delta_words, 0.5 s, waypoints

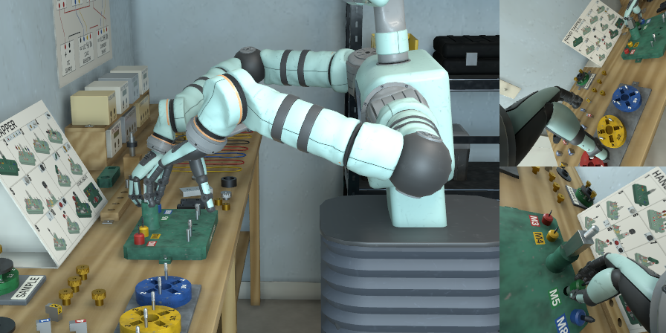R -230 552 1782, 14 99 7, -89 16 -43, 15, tips 12 26 105, 20 53 105, 5 54 106. L -113 392 1262, 0 100 0, 91 0 -41, 81, tips 13 10 103, 18 -89 104, 3 -90 105. Base. Camera 617, 0 26 97, 100 1 0

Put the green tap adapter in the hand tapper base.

R right 1 down 11 tipaway 1 tipleft 1 close 14t500509498i499496499m500496498 L right 0t500500500 B500500500
